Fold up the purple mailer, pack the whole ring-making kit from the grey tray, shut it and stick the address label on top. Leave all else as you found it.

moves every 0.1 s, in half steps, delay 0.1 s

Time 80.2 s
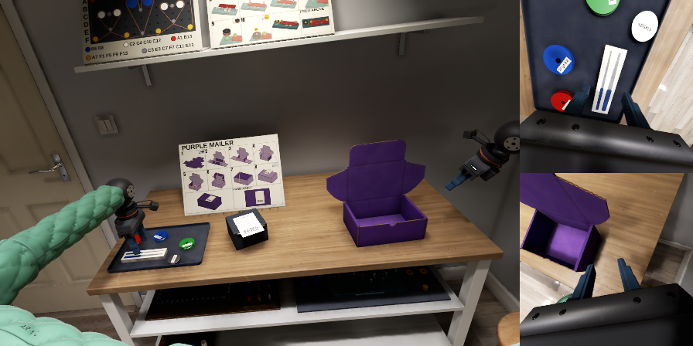C527 R634630446466585541583506556040e734555329 L377658441501600500501500400057e370585315

L501552498
L501538498
L501516498
hold
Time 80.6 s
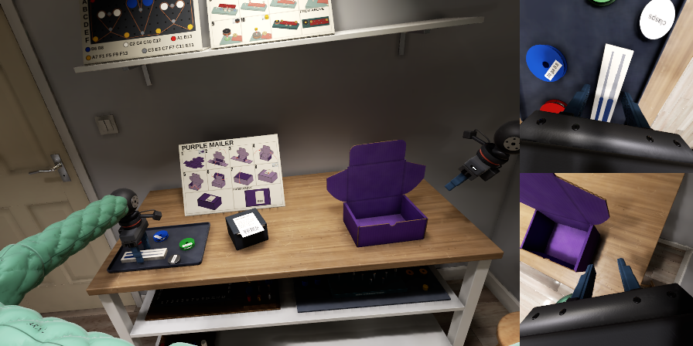C527 R634630446466585541583506556040e734555329 L377668442501600500500500400057e370587317

hold
hold
hold
hold
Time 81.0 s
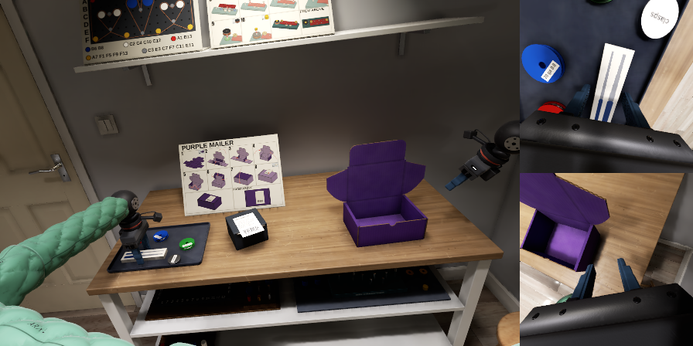C527 R634630446466585541583506556040e734555329 L377669442501600500500500400057e370587317

L503496500
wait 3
L502496497500500500473
hold
L501496498
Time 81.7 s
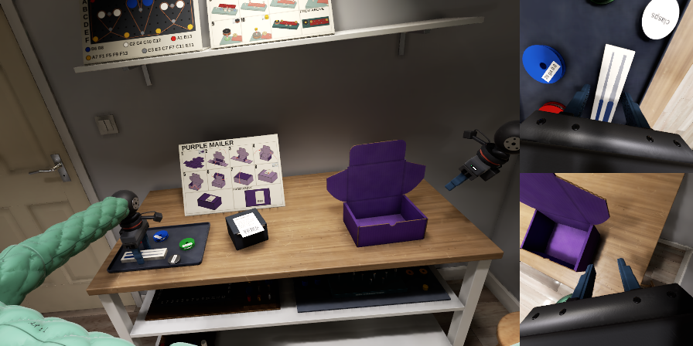C527 R634630446466585541583506556040e734555329 L377669442501600500500500400047e370587317

hold
hold
hold
L502476497
L505440496
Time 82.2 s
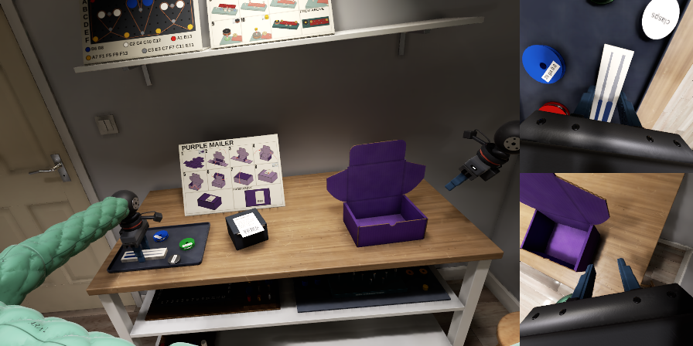C527 R634630446466585541583506556040e734555329 L377668442501600500500500400039e370587317

L527418498
L562422497
L596438495e506486522
L619450494499498502500
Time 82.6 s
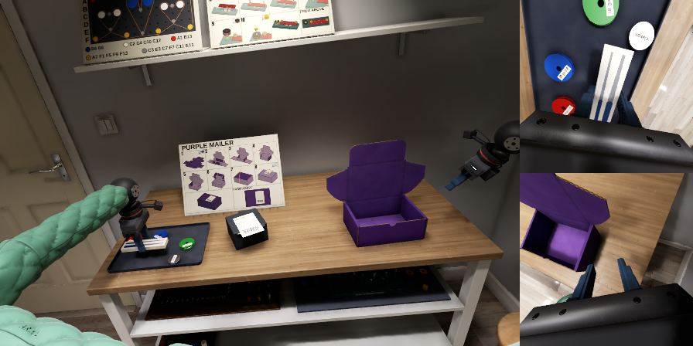C527 R634630445466585541583506556040e734555329 L383656442501600500500500400039e370585316

L629456494
L629462494
Re493504512 L629462494e518492546
L629464494e522488551
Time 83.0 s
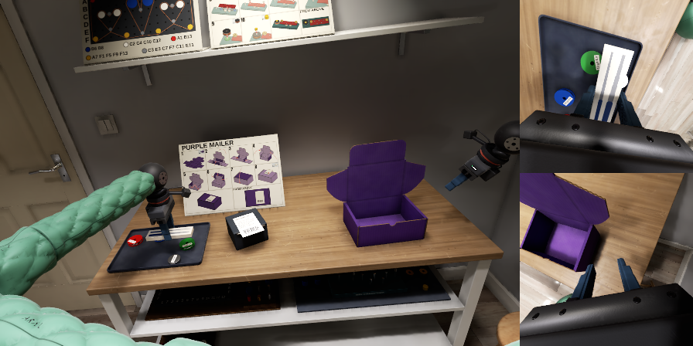C527 R634630446466585541583506556040e734554329 L412646441499600500501500400039e372582321

L635466494501498498500e526490559
L635472494e529494564
L636478495e534492571
L635486494e538494573
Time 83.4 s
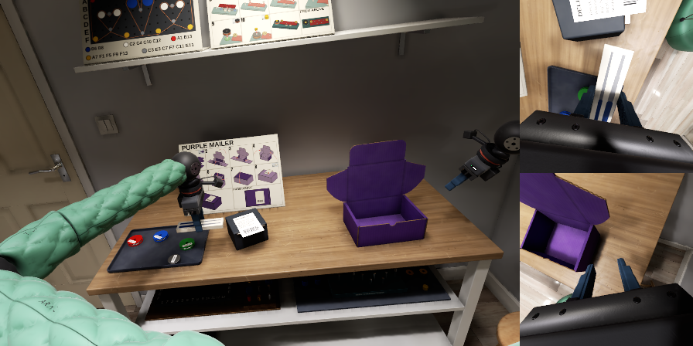C527 R634630446466585541583506556040e734554329 L439640440500600501502501400039e376580332

L638490493498498499500e544496581
L632492494e547496580
L635494494e555496586
L636496492e561494588
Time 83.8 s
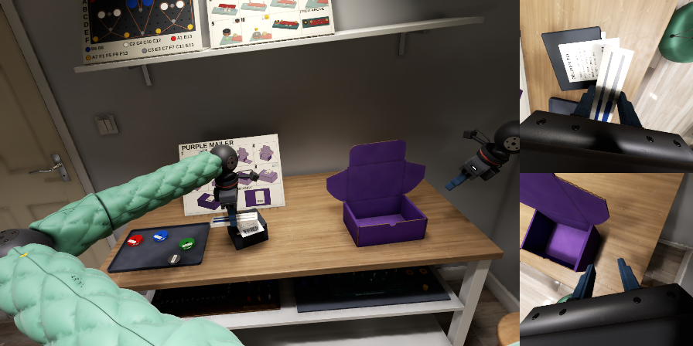C527 R634630446466585541583506556040e734554329 L468639440500600500503500400039e385579347

L632496494
L634496495500498500500
L638496493e580502593
L638496493e586494589
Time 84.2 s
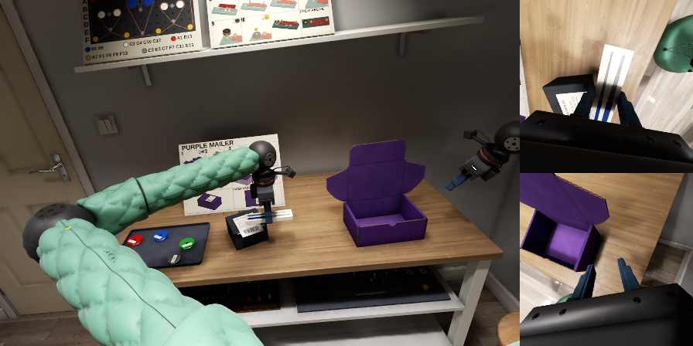C527 R634630446466585541583506556040e734554329 L496639439500600500504500400039e398578364

L635496494501500498500e588496586
L634498495e595502584
L631492498501498498500e600498580
L632500497e608508579
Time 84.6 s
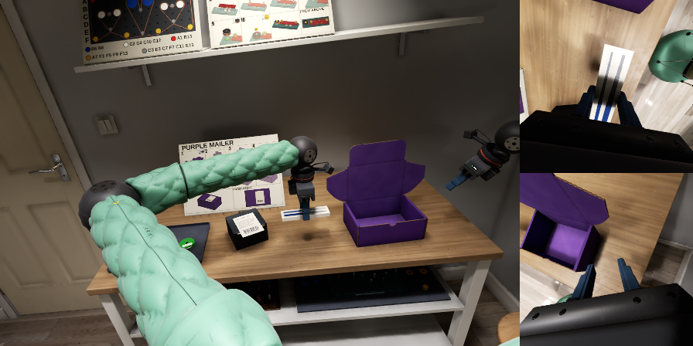C527 R634630446466585541582506556040e734555329 L524639439500600500504500400039e416576380

L634494501e612502574
L632498501e614502568
L629498502e614504561
L630496503e624506558
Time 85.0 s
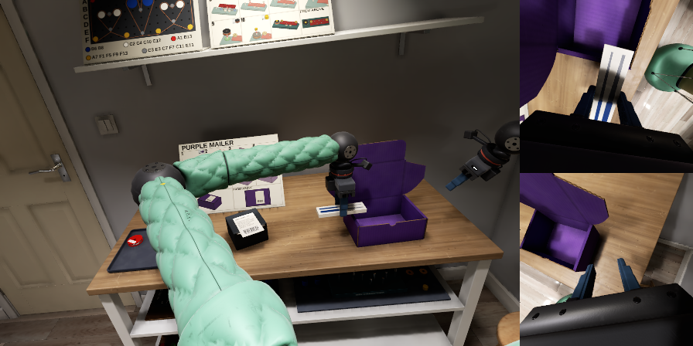C527 R634630446466585541583506556040e734555329 L553639440500600500505500400039e439575394

L629502502e626510552
L629512502e628516546
L600538500
L556572499
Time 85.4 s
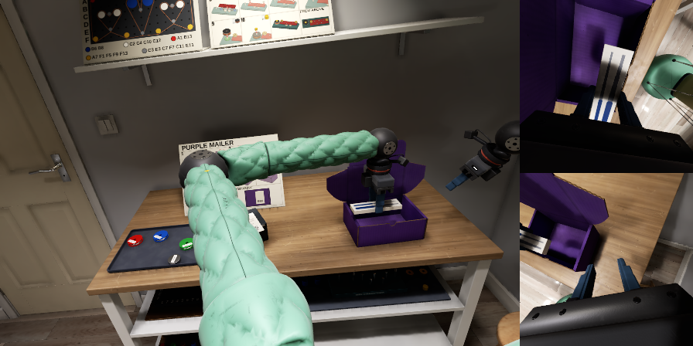C527 R634630446466585541582506556040e734554329 L577641441500600500505500400039e457576401

L513592500
L496600499e515562504
L494586498e513550502
L497558498
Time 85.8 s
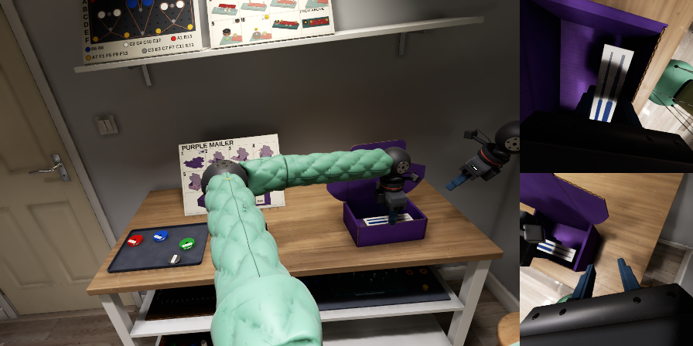C527 R634630446466585541582506556040e733554329 L584661441500600500505500400039e465588404

L500534497
hold
hold
hold
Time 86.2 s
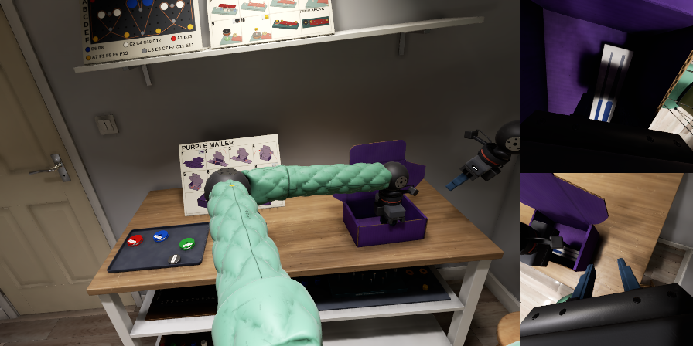C527 R635630446466584541583506556040e734555329 L585668441500600500505500400039e465590404

hold
hold
L497498498
L495498496
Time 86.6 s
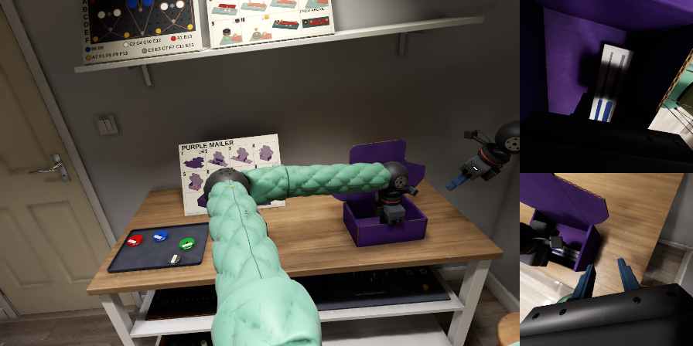C527 R634630446466585541582506556040e734555329 L584668441500600500505500400039e465590404

hold
hold
hold
L498498499500500500510
L498498499500500500508
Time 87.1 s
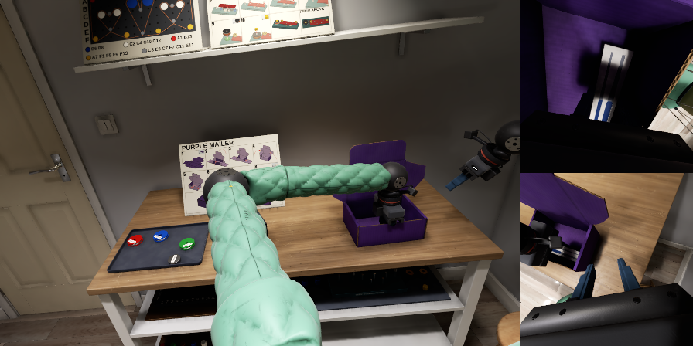C527 R634630446466585541582506556040e734555329 L584668441500600500505500400039e465591404

hold
hold
L497472498
L497422498
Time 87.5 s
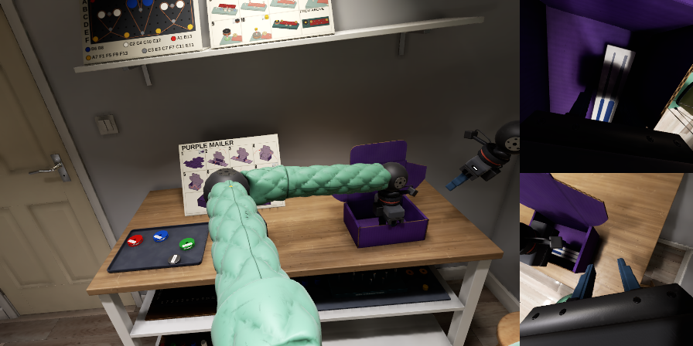C527 R634630446466585541583506556040e734555329 L584667441500600500505500400047e464590404

L493382500500498500500e499448502
L481374498e490442497
L454396501500496500500e466450489
L414442505500490500500
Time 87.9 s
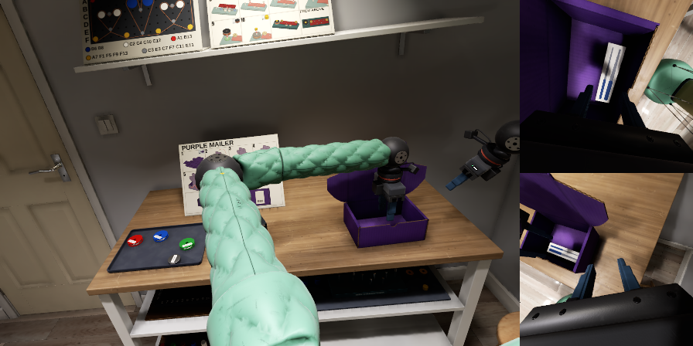C527 R634630445466584541582506556040e734554329 L582645441500600500506500400047e462580403

L379474512500486500500
L367492510498486499500e403506462
L368494509500486500500e404506458
L373494510500486500500e411506456
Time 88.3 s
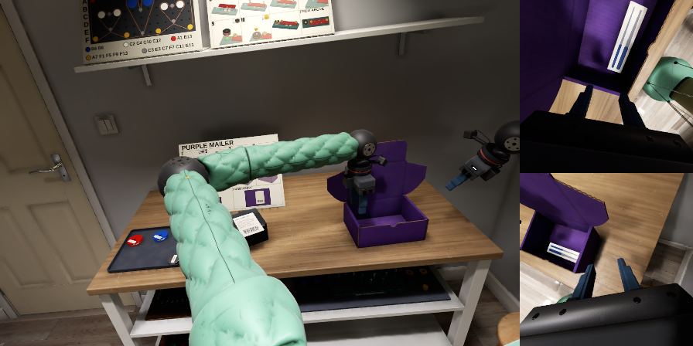C527 R634630446466585541582506556040e733554329 L557640443501600500515500401047e442576396

L374494508499486502500e413508452
L368494509499482502500e414508448
L368494506500478500500e419504444
Re491508516 L366498502500472500500e419506442
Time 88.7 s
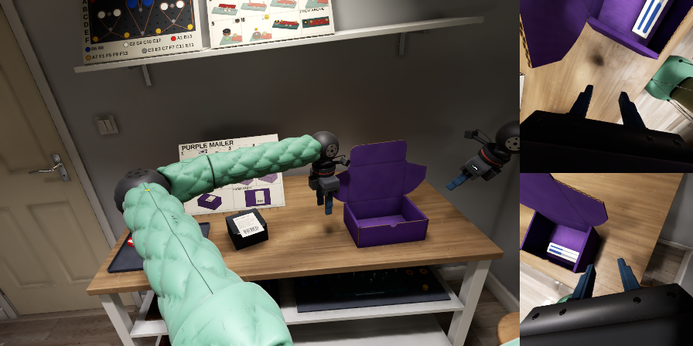C527 R634630446466584541583506556040e734555329 L527639445501600500529500404047e417576381

L364498498500464500500e426508439
L366494495500458500500e427504438
L367502490499454502500e430512433
L372498491500452500500e436508435
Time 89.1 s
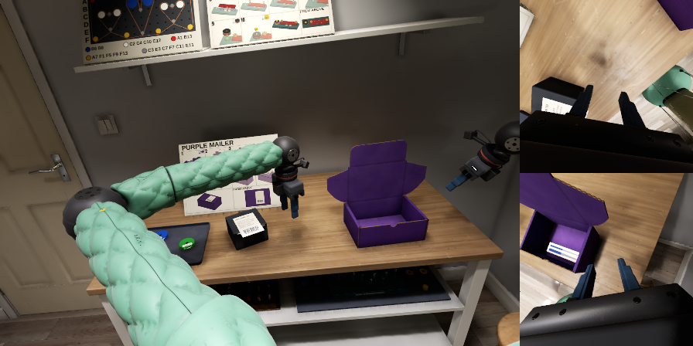C527 R634629446466584541582506556040e734554329 L500639444501600500555500417047e400577365

L370502490500450500500e442512434
L370494490500452500500e444504431
L371504488499452502500e452514437
L370500493499452502500e455512436
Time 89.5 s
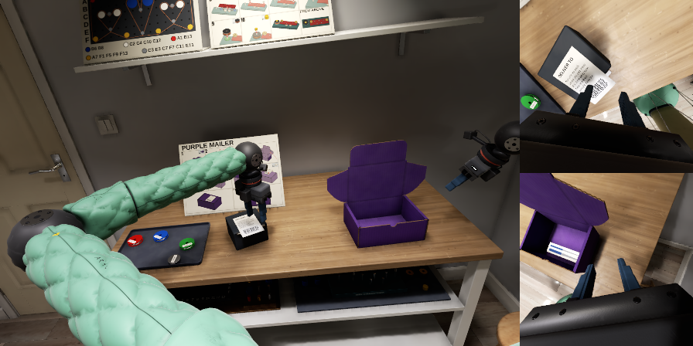C527 R634630445466585541583506556040e734555329 L475640442501600500578500438047e389578352

L372504497500452500500e463504442
L372512501500452500500
L380522517500454500500
L396542535499460502500
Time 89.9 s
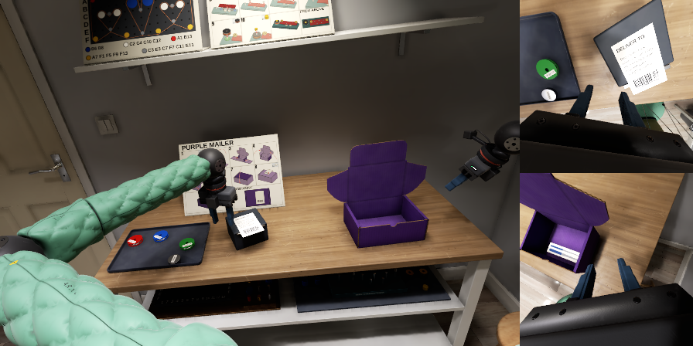C527 R634630445466585541583506556040e734555329 L445643443501600500596499473047e378581335

L405558544500466503500
R503500500 L403560540502470501500e506514509
L395554526502472501500e502510501
L393546512502472501500e498510496
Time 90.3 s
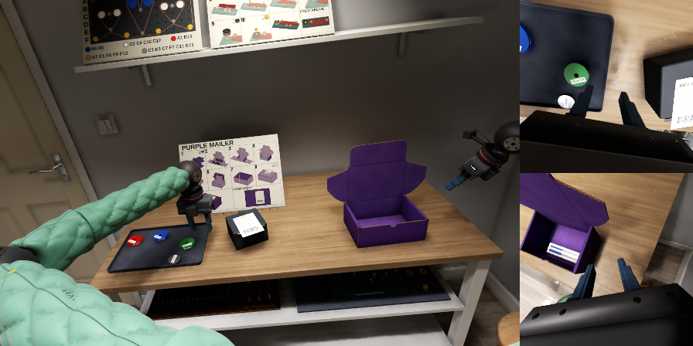C527 R634630446466585541582506556040e733554329 L424656451501600500600499496047e377583333

L415534504502478501500
L458512499
L493500500
hold
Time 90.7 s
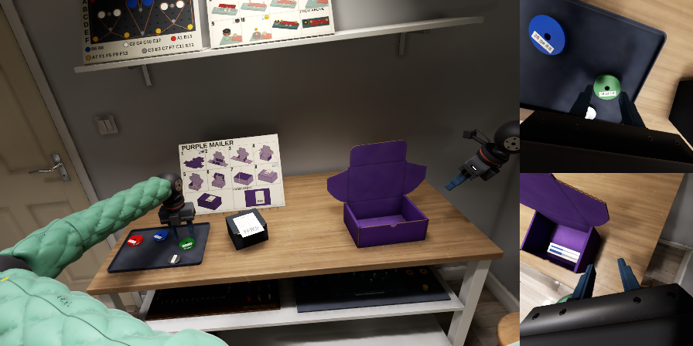C527 R634630446466585541583506556040e734554329 L412660452500600500600500505047e376585331

hold
hold
hold
L502494497
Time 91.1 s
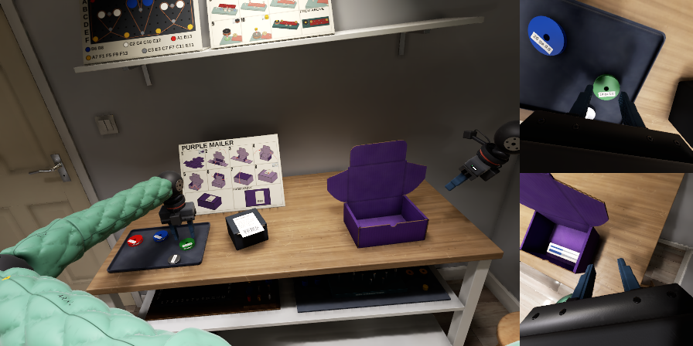C527 R634630446466585541583506556040e734554329 L413661452500600500600500505047e376585331

hold
L504496498
hold
hold
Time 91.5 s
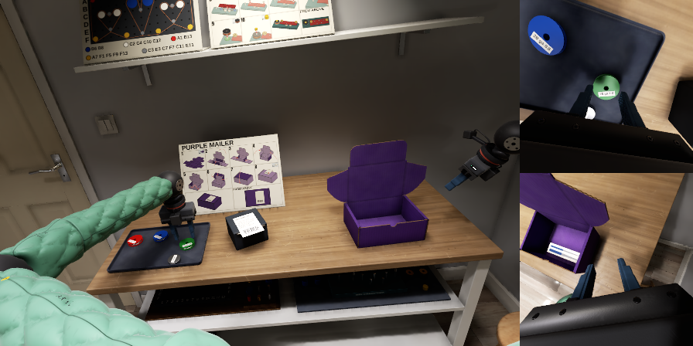C527 R634630446466585541583506556040e734554329 L413661452500600500600500505047e376585331

L502496497500500500525
hold
L501494498
hold
L501498498
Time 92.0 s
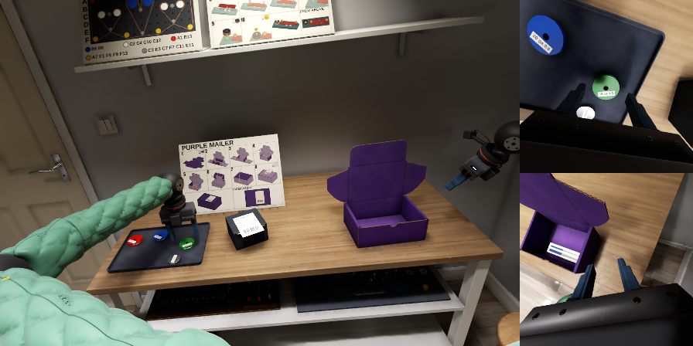C527 R634630446466585541583506556040e734554329 L413660452500600500600500505072e376585331

L501516496
L501534496
L500536497
L501524498
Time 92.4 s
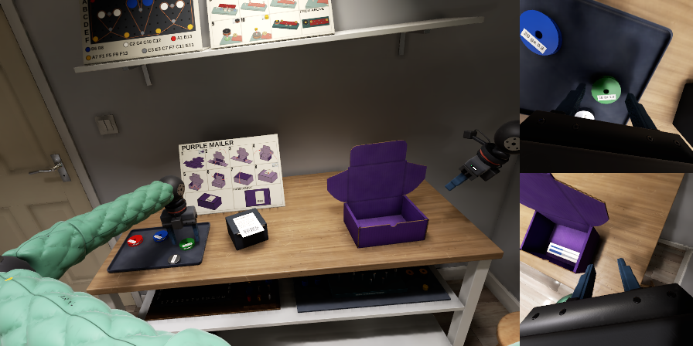C527 R634630446466585541583506556040e734554329 L413666451500600500600500505072e376586331

L501512498
hold
hold
hold
hold
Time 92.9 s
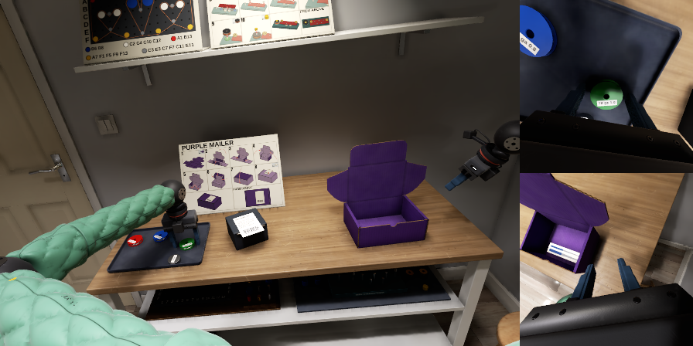C527 R634630446466585541583506556040e734554329 L413668452500600500600500505072e377587332

L501496498500500500473
hold
L502496497
hold
hold
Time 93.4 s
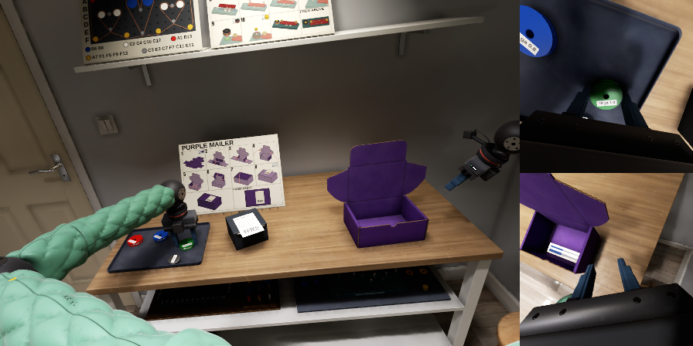C527 R634630446466585541583506556040e734554329 L413669452500600500600500505052e377587332

hold
L501492498
L502462497500500500490
L507428498
L531412496e505480514
L559414494e512478521
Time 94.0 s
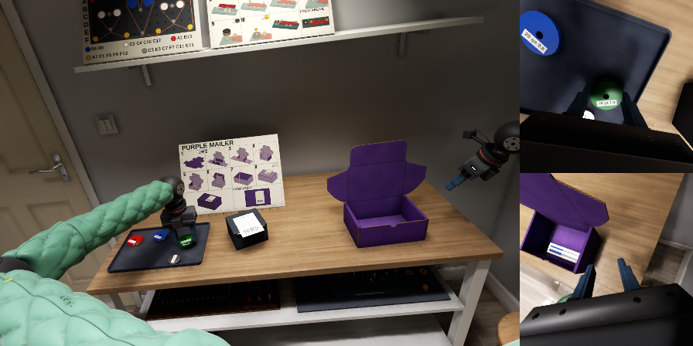C527 R634630446466585541583506556040e734554329 L414660451500600500600500505052e376584331

L588422493e518480533
L605428494500500500500e522484541
L613432492502500501500e525486546
L617434490e529486552
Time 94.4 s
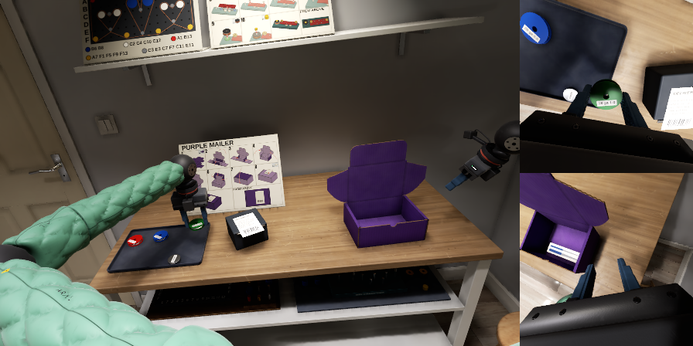C527 R634630446466585541583506556040e734554329 L432644451500600501600500505052e379580336

L618444489501500498500e532484554
L623454490501500498500e537486560
L627468490e546486569
L632478491
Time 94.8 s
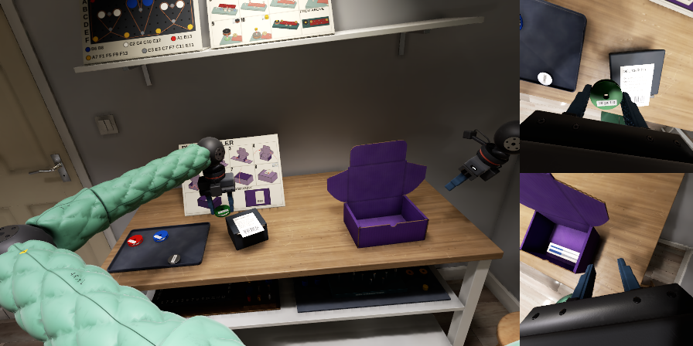C527 R634630446466585541583506556040e734554329 L457634449500600502600500505052e385577346

L630494490503500500500
L628504489e556498572
L628512489e564500578
L629514492e570504580
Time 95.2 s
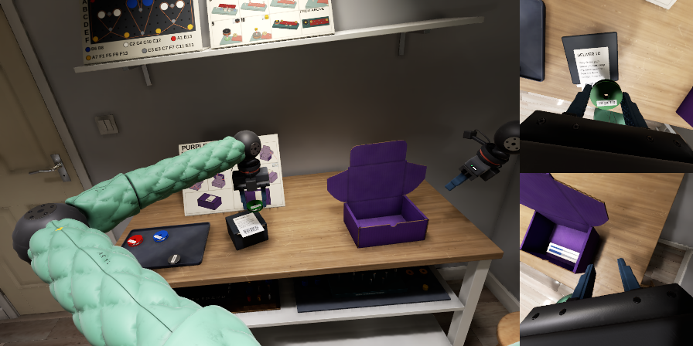C527 R634630446466585541583506556040e734555329 L482633448500600503600500506052e392576356

L632516491501500498500e574502578
L627518490503500500500
L628510493
L629508494e594504578
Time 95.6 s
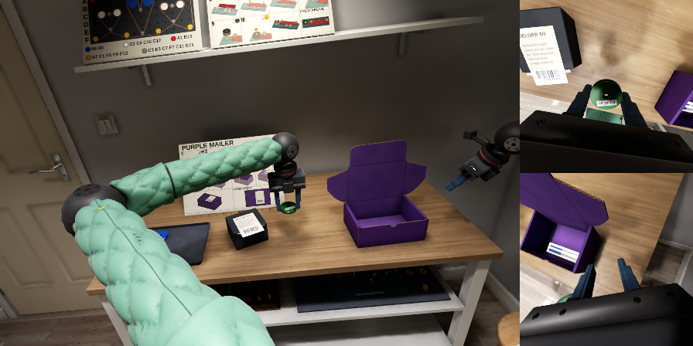C527 R634630446466585541583506556040e734555329 L512638447500600504600500506052e410576375

L630506500e598506576
L628502503e602502571
L631500506
L628500506503500500500
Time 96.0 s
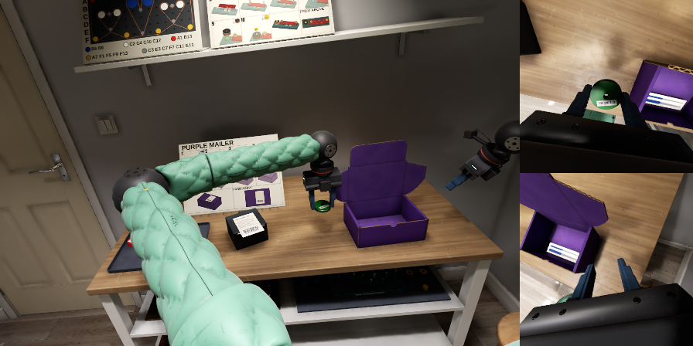C527 R634630446466585541582506556040e734554329 L540639447500600504600500506052e430575389

L631496508e620506560
L626496509e620504553
L627496508e624506548
L627498508e626510542
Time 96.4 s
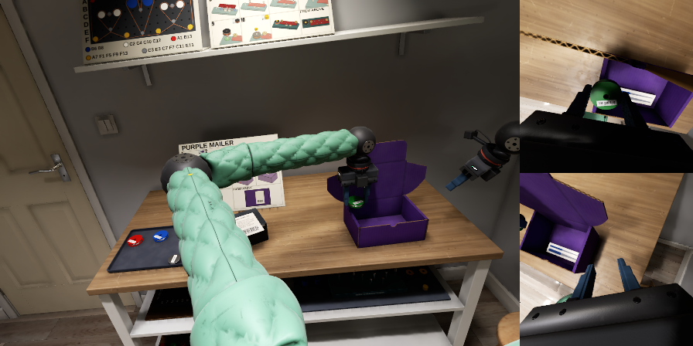C527 R635630446466585541583506556040e734554329 L567639450499600505600500506052e454575400

L621510508e624520535
L611528508e617524528
L574556508
L531582506
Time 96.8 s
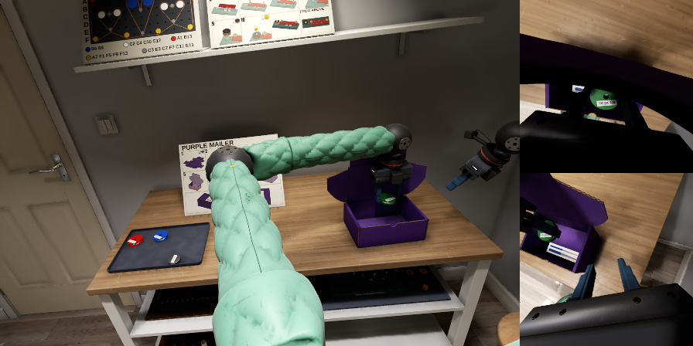C527 R634630446466585541582506556040e734554329 L590642452499600505600500506052e471576405

L501596506
L495594504e520560503
L496570502e519544502
L498546499e519534502
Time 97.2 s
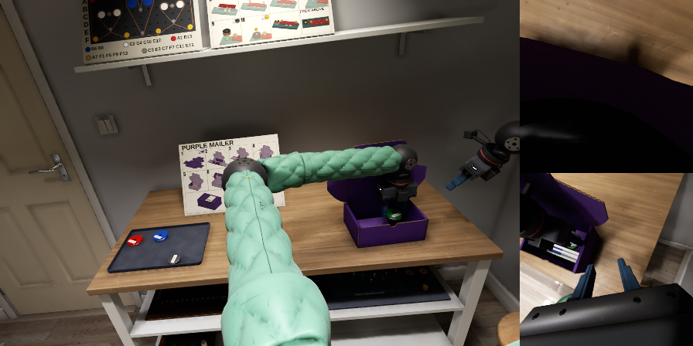C527 R634630446466585541582506556040e733554329 L594661453500600505600500506052e477587406

L498522499e514526501
Le510516500
L497496498
hold
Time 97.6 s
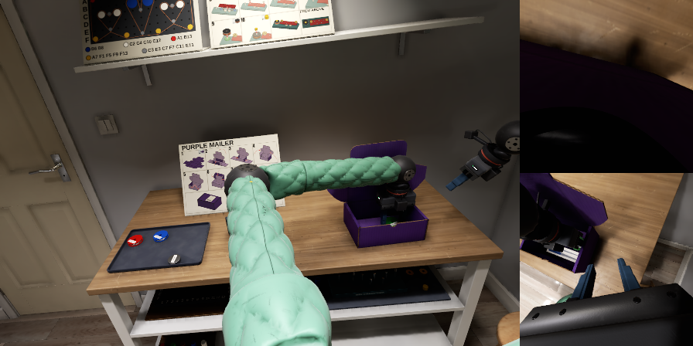C527 R635630446466584541583506556040e734554329 L594668454500600505600500506052e477590406

hold
hold
L498496499
L496496499
hold
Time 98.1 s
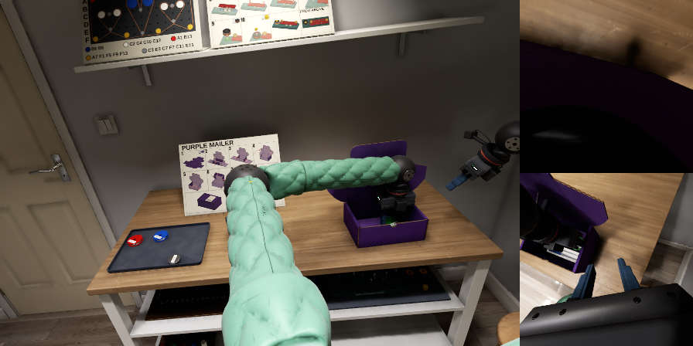C527 R634630446466585541582506556040e733554329 L594668454500600505600500506052e477590406

hold
hold
L500496497500500500510
hold
hold
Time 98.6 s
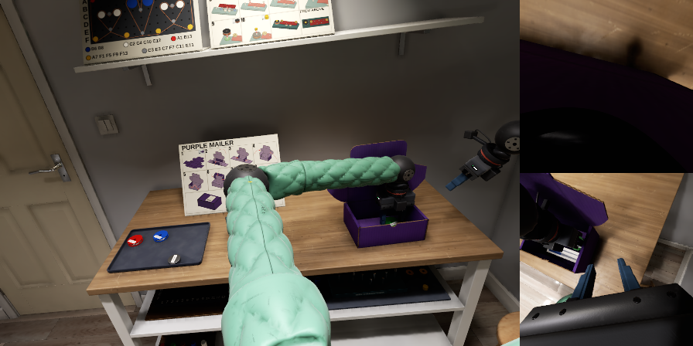C527 R634630446466585541582506556040e733554329 L594668454500600505600500506052e477590406

hold
L497498498
hold
L497472498
Re493506512 L498420493e506466502
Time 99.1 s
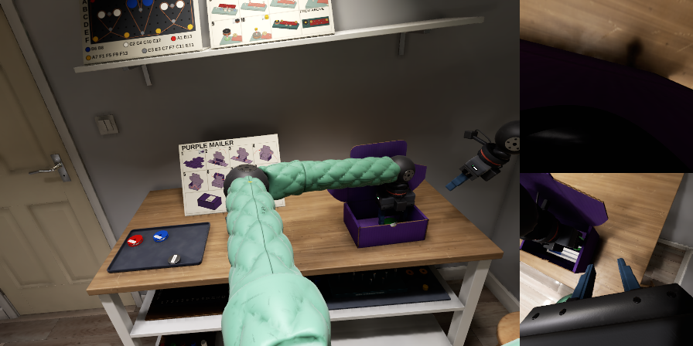C527 R634630446466585541582506556040e733554329 L594667454500600505600500506062e477590406

Re493504512 L492378491e494444501
L476366489e482442497
Re495510514 L445398486e457458490
L403442490e423480482
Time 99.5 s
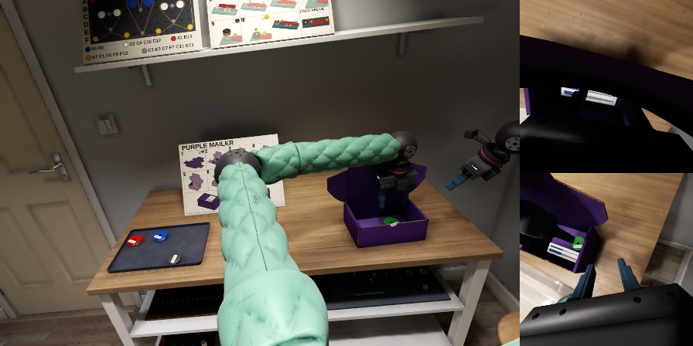C527 R634630446466584541582506556040e733553329 L591645452500600506600500506062e473579406

L373482490e398502473
L360494490e386504465
L360496487e390508460
L361494486e394504455
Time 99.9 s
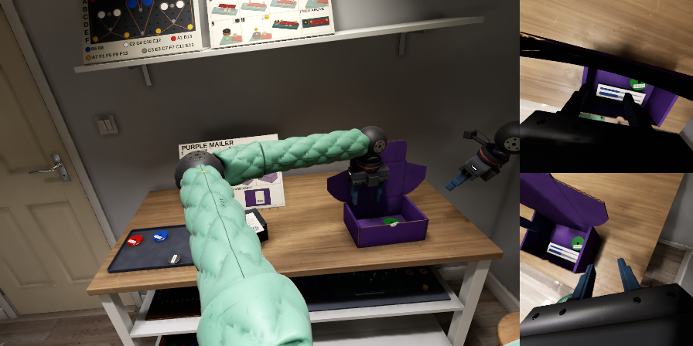C527 R634630446466585541583506556040e734554329 L562640449500600505600499506062e445575397

L365494486e399506452
L366496489e404506448
L362496491e402512441
L361496496e408510439
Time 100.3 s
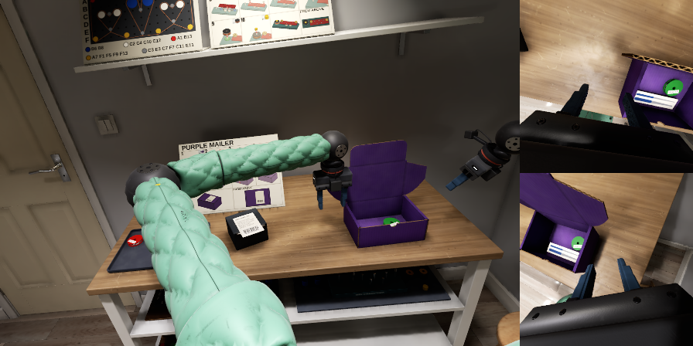C527 R634630446466584541583506556040e734554329 L537640447500600505600500506062e427575388

L363496502497500500500e422506441
L361496508e427506440
L365494514e435514444
L364494518e442512447
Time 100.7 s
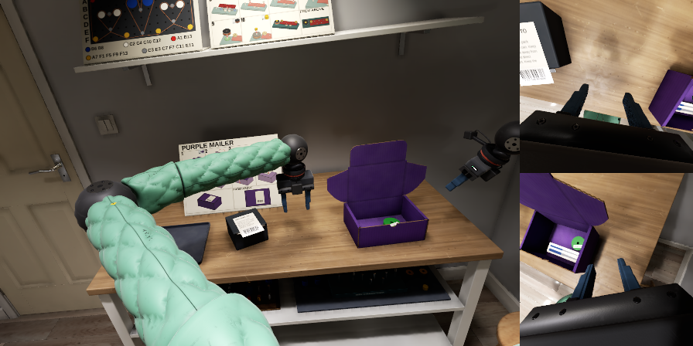C527 R634630446466585541583506556040e734555329 L508639448500600504600500506062e408576373

L364498518497500500500e450508447
L366500519e456510452
L367496520e459508452
L367492520
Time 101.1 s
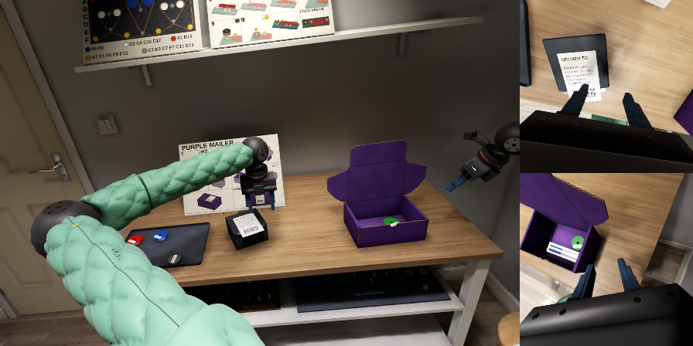C527 R634629446466584541582506556040e734554329 L477639453501600503600499505062e392577356

L366500519499500502500
L368498519e475506466
L368506519e480506473
L367512520500500500500e482510474
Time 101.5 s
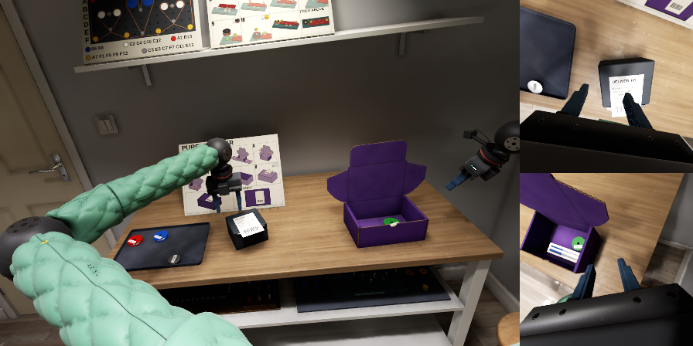C527 R634630446466585541582506556040e734554329 L448639457500600502600500505062e384579346

L371524518e489514484
L378534519499500502500e494512491
L378542519
L378546519
